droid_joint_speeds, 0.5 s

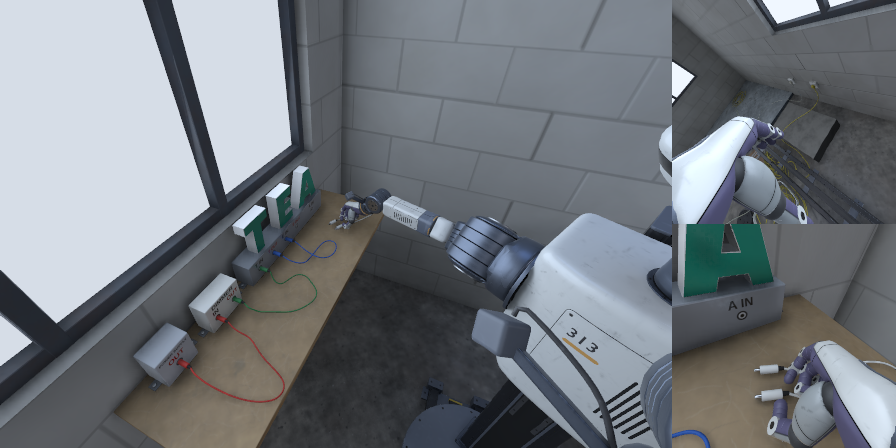R joints -49 19 82 78 49 -45 45, -76 -806 819, 43 -18 -89, -42 -91 -2, 11, tips 18 29 107, 17 66 108, 6 44 74, -10 40 66, -21 39 59. L joints 119 19 -80 108 86 -100 88, 451 -13 1244, 0 0 -100, -100 0 0, 96, tips 15 12 123, 21 -106 124, 4 -106 125, -13 -107 122, -28 -104 102. Torso joints 714. Base. Camera 517 -78 1593, -47 -61 -64, -79 61 0

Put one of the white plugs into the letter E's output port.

[0.09, 0.02, -0.06, -0.08, -0.09, 0.06, 0.03, 0.96, 0.000, 0.010, 0.000, 0.002, -0.012, 0.000, 0.000, 0.000, 0.000, 0.000, 0.000, 0.000, 0.000, 0.000, 0.000, 0.00, 0.00, 0.00, 0.00, 0.00, 0.00, 0.00, 0.00, 0.000, 0.000, 0.000, 0.000, 0.000, 0.000, 0.000, 0.000, 0.000, 0.000, 0.000, 0.000, 0.000, 0.000, 0.000, 0.000, 0.000, 0.000, 0.000]
